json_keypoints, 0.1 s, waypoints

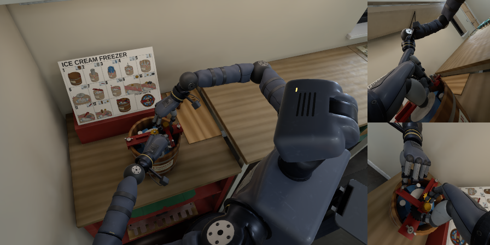R 530 -69 253, 0 0 -100, 38 92 -1, 35, tips 15 22 124, 23 72 125, 7 72 125, -10 40 66, -21 39 60. L 460 -9 235, 14 -66 -74, -17 72 -67, 0, tips 21 -44 80, 17 -47 124, 6 -44 74, -10 -40 67, -22 -39 60. Base. Camera 101 396 1063, 36 -51 -78, -76 -64 6
{"right": {"points": [530.1, -68.0, 373.0, 519.1, -94.0, 253.2, 540.2, -43.1, 252.9], "thumb": [14.7, 21.8, 124.2], "index": [23.5, 71.6, 124.8], "middle": [6.6, 72.1, 125.4], "ring": [-9.8, 40.1, 66.0], "little": [-21.5, 39.3, 59.6]}, "left": {"points": [443.2, 69.1, 324.3, 458.7, -2.2, 228.6, 462.1, -16.7, 242.0], "thumb": [21.2, -43.9, 80.3], "index": [17.4, -46.8, 124.2], "middle": [6.0, -43.8, 74.3], "ring": [-9.5, -40.2, 66.5], "little": [-21.8, -38.8, 59.9]}, "base": [0.0, 0.0, 0.000]}

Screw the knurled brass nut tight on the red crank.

{"right": {"points": [529.7, -67.4, 373.6, 535.0, -95.2, 253.7, 524.3, -41.0, 253.4], "thumb": [14.6, 21.3, 124.2], "index": [23.4, 71.5, 124.9], "middle": [6.6, 72.2, 125.3], "ring": [-9.9, 39.3, 65.6], "little": [-20.9, 39.7, 58.5]}, "left": {"points": [443.6, 69.2, 324.1, 459.1, -2.2, 228.4, 462.4, -16.7, 241.8], "thumb": [21.7, -44.6, 80.7], "index": [16.7, -47.9, 124.9], "middle": [6.3, -43.4, 74.8], "ring": [-9.5, -40.2, 66.4], "little": [-22.4, -38.8, 60.5]}, "base": [0.2, 0.0, -0.001]}
